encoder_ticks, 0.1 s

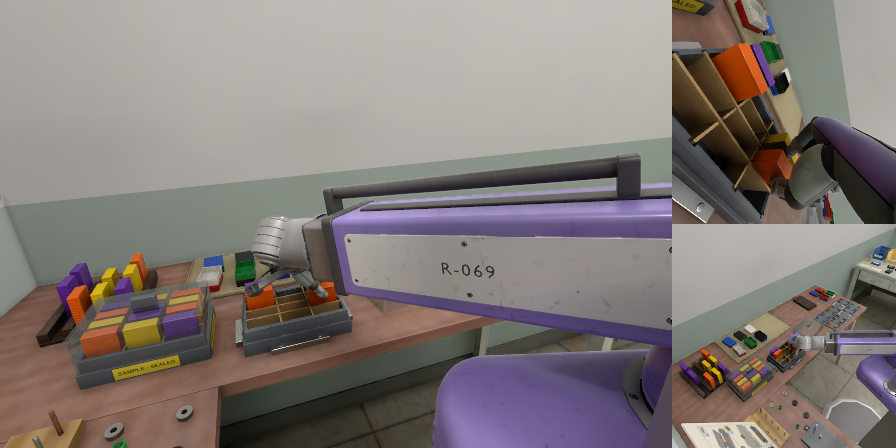R joints -52 80 24 -51 -66 42, 498 346 86, 21 -47 -86, 95 30 7, 3, tips 15 30 122, 16 63 122, 7 33 70, -8 29 64, -17 31 56. Torso joints 697. Base. Camera -107 292 441, 95 2 -33, 0 -100 -5
1451,2956,24,1469,1295,2521,3,15,30,122,16,63,122,7,33,70,-8,29,64,-17,31,56,697,0,0,2048

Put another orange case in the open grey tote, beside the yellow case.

1450,2954,23,1469,1296,2523,4,15,29,122,16,64,122,7,32,70,-8,28,64,-16,30,58,697,0,0,2048
